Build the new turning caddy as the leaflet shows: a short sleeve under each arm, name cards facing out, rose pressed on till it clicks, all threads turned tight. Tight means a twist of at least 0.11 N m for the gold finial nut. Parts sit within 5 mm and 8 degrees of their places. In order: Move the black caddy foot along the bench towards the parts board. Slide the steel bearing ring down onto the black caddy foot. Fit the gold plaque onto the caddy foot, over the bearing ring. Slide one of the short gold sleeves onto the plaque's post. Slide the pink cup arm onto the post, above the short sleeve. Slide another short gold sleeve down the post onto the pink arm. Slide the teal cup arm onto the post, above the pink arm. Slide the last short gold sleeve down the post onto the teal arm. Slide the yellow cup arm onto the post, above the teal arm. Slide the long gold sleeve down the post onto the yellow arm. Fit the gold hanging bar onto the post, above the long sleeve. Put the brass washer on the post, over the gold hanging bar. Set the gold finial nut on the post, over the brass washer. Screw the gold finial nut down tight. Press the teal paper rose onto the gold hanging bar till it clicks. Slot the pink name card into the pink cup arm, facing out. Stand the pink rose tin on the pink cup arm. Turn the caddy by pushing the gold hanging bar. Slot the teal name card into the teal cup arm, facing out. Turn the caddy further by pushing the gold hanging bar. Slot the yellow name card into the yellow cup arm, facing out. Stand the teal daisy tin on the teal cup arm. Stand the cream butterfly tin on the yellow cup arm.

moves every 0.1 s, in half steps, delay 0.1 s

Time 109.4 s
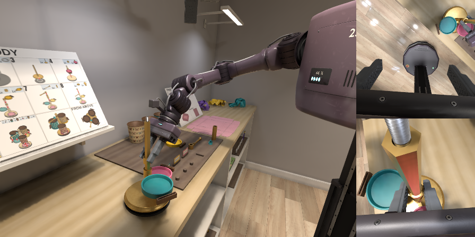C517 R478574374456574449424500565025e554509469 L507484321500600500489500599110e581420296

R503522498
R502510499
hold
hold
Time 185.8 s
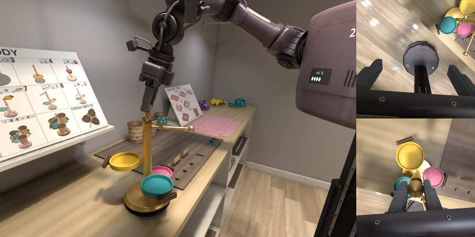C517 R479533376473596505519500598025e540449432 L507484321500600500489500599110e581420296

R503508501
R504508500
R504504500
R503502501
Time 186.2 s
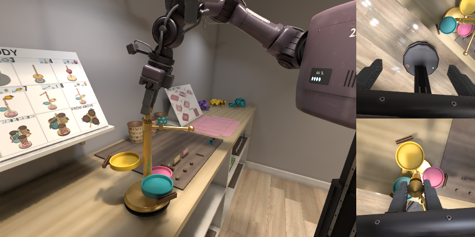C517 R479535377473596505519500598025e539450432 L507484321500600500489500599110e581420296

hold
hold
hold
R503498501
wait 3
R503498501500500500515
hold
hold
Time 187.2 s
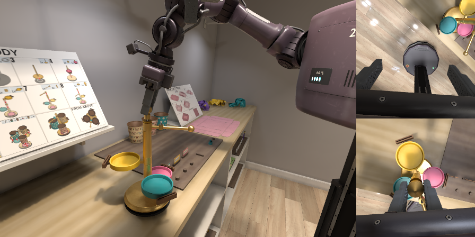C517 R479535377473596505519500598025e539450432 L507484321500600500489500599110e581420296

hold
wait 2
R502500499
R504502500500500496500
R504504500497500488500
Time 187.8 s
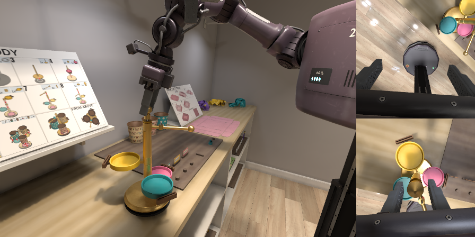C517 R479535377473596505519500598040e539450432 L507484321500600500489500599110e581420296

R504502500495500480500
R504502500495500475500
R507502500496500474500
R506500499496500477500e493504465
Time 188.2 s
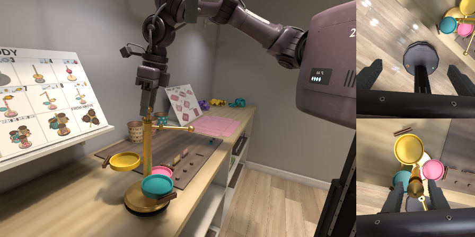C517 R479536377487599502519500598040e538452430 L507484321500600500489500599110e581420296

R503500498495500484500
R504498500498500492500e499498478
R505498501500500496500
hold
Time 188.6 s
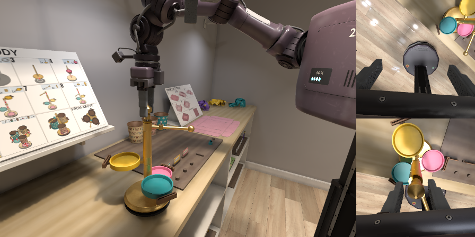C517 R480536376500600500519500598040e537451425 L507484321500600500489500599110e581420296

hold
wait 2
R503500501500500500460
hold
R504498500
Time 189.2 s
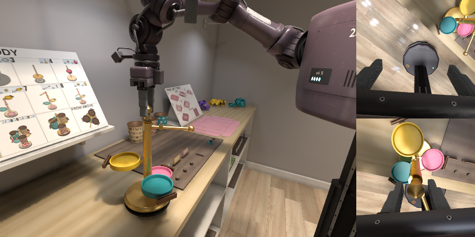C517 R480536376500600500519500598040e537451424 L507484321500600500489500599110e581420296

hold
hold
hold
hold
R504500500500512500500
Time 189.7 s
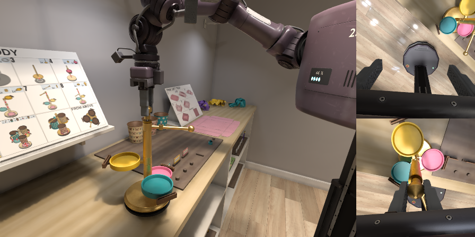C517 R480536376500600500519500598025e537451424 L507484321500600500489500599110e581420296

R503502501500530500500
R503504501500556500500e494512497
R504504500500582500500e495508496
R504504500500594500500e498504492
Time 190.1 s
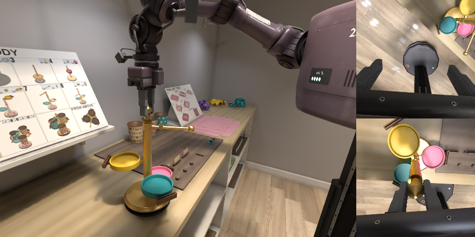C517 R480536376500600499542500591025e537452425 L507484321500600500489500599110e581420296

R504504500500598500500
R504504500500598500500e495506491
R503504501500598500500e498498489
R503504501502598499500e497504490
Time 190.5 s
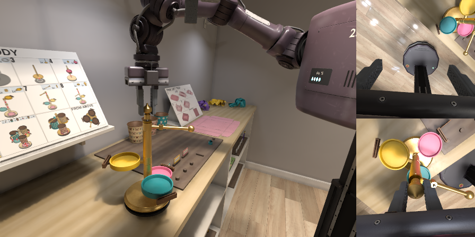C517 R480536376500600499592500538025e537453425 L507484321500600500489500599110e581420296

R503504501502598499500e497506490
R503504501500598500500e496508493
R502502499500598500500e497506490
R502502499500598500500e495506491
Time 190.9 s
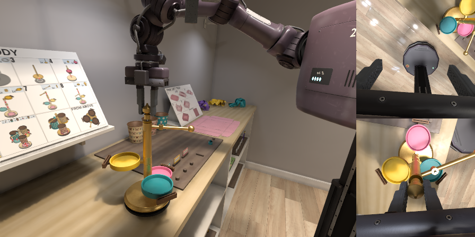C517 R480536377500600500597500474025e537453425 L507484321500600500489500599110e581420296

R503502501500598500500e497502490
R503502501500598500500e497504490
R503502501500596500500e494508490
R503502501500596500500
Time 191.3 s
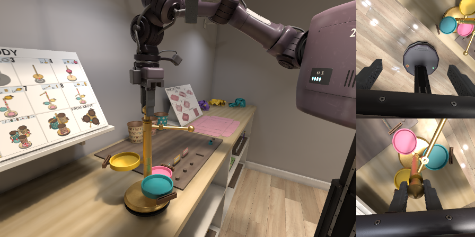C517 R480536376499600500544500410025e537452425 L507484321500600500489500599110e581420296

R503502501500596500500e490518494
R501502502500564500500
R501502502500524500500
hold
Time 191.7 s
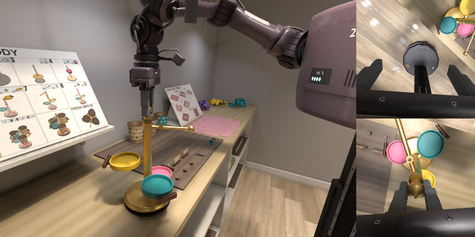C517 R480536376500600500482500402025e536454425 L507484321500600500489500599110e581420296

hold
R501502502500500500513
hold
hold
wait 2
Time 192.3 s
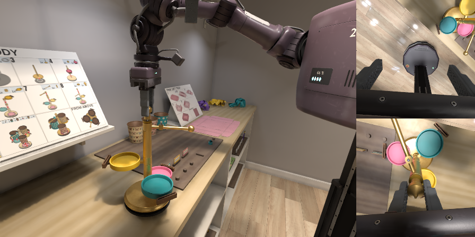C517 R480536376500600500479500402025e536455425 L507484321500600500489500599110e581420296

hold
R504498500500498500500
R504496500500488500500
R504496500500472500500
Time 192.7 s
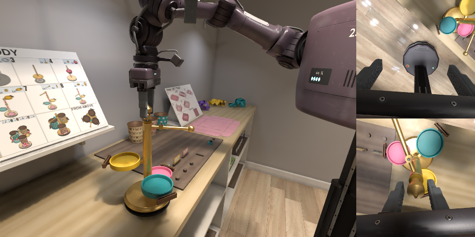C517 R480537376500600500480500402038e536455425 L507484321500600500489500599110e581420296

R503496501500442500500
R503498501500414500500
R504500500500400500500e508480482
R503498498500398500500
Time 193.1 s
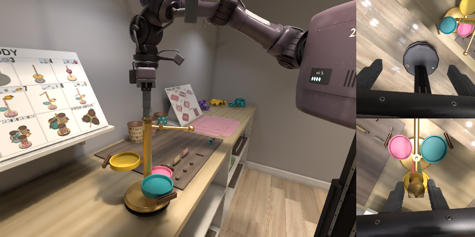C517 R480537377500600500523500403038e536453425 L507484321500600500489500599110e581420296

R503498501500398500500
R503498501498398501500
R503498501498398501500e502494492
R504500502500398500500e498502492
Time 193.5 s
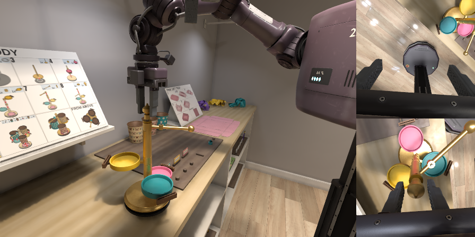C517 R480536376500600500585500448038e539448423 L507484321500600500489500599110e581420296

R503500501500398500500e496508493
R503498501500398500500e496508493
R504498500500398500500e497504495
R504498500500398500500e497504495
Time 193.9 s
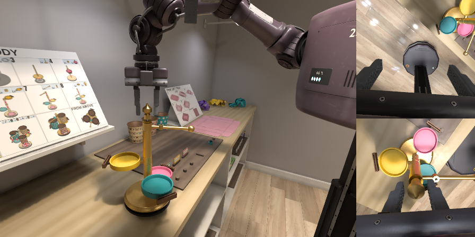C517 R480537377500600500597500524038e539448423 L507484321500600500489500599110e581420296

R504498500498398501500
R503500501498398501500e498504492
R503498501501398502500e496510493
R503498501501398502500e494510494
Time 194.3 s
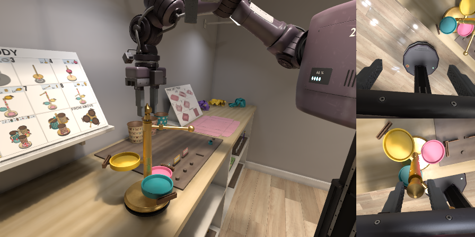C517 R480536376500600499551500586038e539447423 L507484321500600500489500599110e581420296

R502498499500398500500e496506493
R503500501500398500500e497502490
R504500500500398500500e498504492
R504498500500398500500e498504492
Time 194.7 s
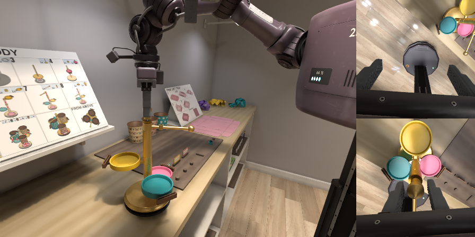C517 R480537376500600500475500597038e539448422 L507484321500600500489500599110e581420296

R503498501500398500500e498504492
R503498501500398500500e496506493
R503500501500398500500
R503500501500398500500e499502491
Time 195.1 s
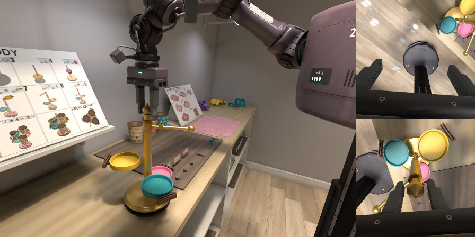C517 R480536376500600500413500550038e539448422 L507484321500600500489500599110e581420296

R503498501500398500500e495508496
R503498501499398498500e495508496
R503498501499398498500
R503500501500400500500
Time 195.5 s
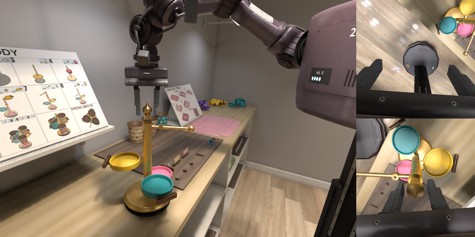C517 R480537376500600500401500483038e539448422 L507484321500600500489500599110e581420296

R503498501501434502500
R504498500500476500500
hold
R503498501500500500500
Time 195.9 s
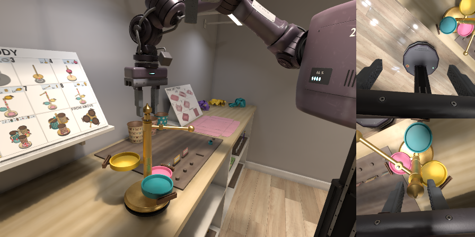C517 R480536376500600501428501431038e540445420 L507484321500600500489500599110e581420296

R503500501500500500462
hold
hold
hold
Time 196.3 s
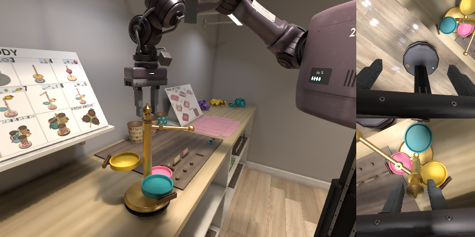C517 R480537376500600500428501431038e540445420 L507484321500600500489500599110e581420296

hold
hold
hold
R503500501500512500500
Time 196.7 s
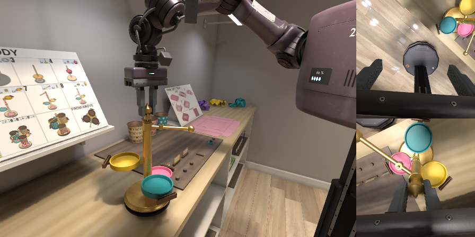C517 R480537376500600500428501431025e540445420 L507484321500600500489500599110e581420296

R503502501500530500500
R503502501500558500500
R503502501500584500500
R503502501500596500500
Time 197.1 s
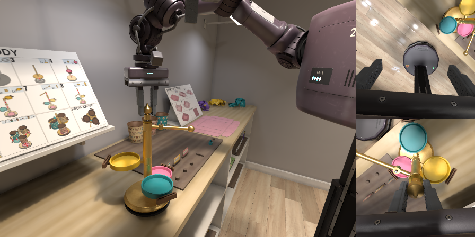C517 R480537376500600500413500450025e539447422 L507484321500600500489500599110e581420296

R503502501500600500500
R503502501500602500500
R503502501500602500500e490520499
R503502501500600500500e494510494
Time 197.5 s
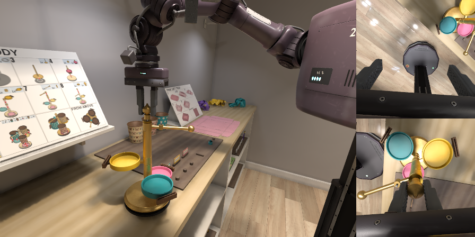C517 R480537376500600500403500524025e537452424 L507484321500600500489500599110e581420296

R503502501500600500500e495506491
R503502501500600500500e497502490
R503502501500600500500
R503502501502600499500e495508491
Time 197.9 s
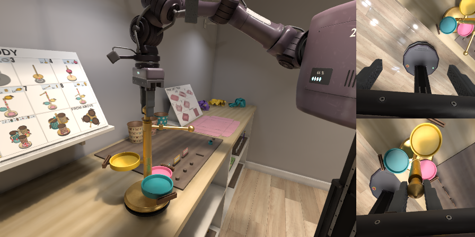C517 R480537376500600500455500590025e537452425 L507484321500600500489500599110e581420296

R503502501502600499500e498502489
R503502501500600500500e498504492
R503502501500600500500e498502492
R501502502500600500500e498502492
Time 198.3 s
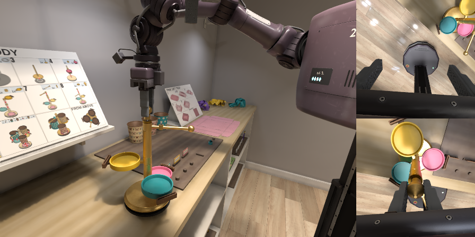C517 R480537376500600499531501595025e536453425 L507484321500600500489500599110e581420296

R501502502500600500500e497504490
R501502502502600499500e497506490
R501502502502600499500e497506490
R503502501500600500500e498504492
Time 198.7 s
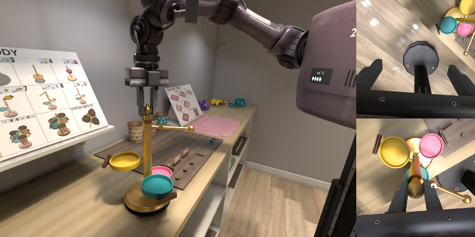C517 R480537376500600500589500547025e537453425 L507484321500600500489500599110e581420296

R503502501500600500500e496506493
R503502501500600500500e498502492
R504502502500600500500e497502490
R504502502500600500500e495508491
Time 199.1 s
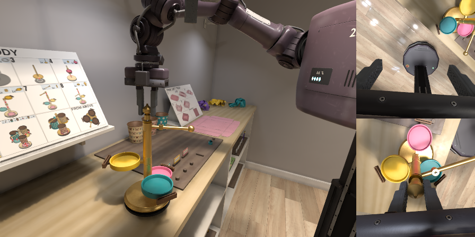C517 R480537376499600500596501471025e537452425 L507484321500600500489500599110e581420296

R504502502500600500500e495506491
R504502502500600500500e495506491
R504502502500600500500e497504490
R503502501499600498500
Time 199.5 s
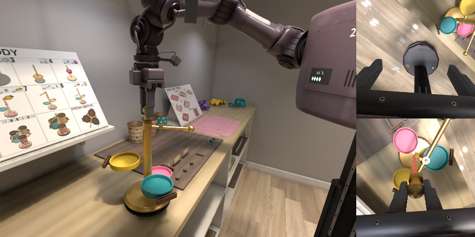C517 R480537376499600500557501418025e536453425 L507484321500600500489500599110e581420296

R503502501500596500500e491518496
R503500501500564500500
R503500501499526498500
hold
